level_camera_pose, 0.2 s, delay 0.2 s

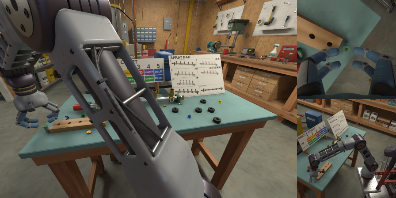R -458 322 398, -6 100 6, -75 0 -66, 29, tips 18 -23 130, 18 22 131, -18 22 131, -18 -23 131. Base. Head -47 27. Camera 366, 0 46 89, 100 0 0
R386581350494600506425500434029t500500500i500500500m500500500r500500500 B500500500 E500500

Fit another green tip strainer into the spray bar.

R385584350494600506425500434029
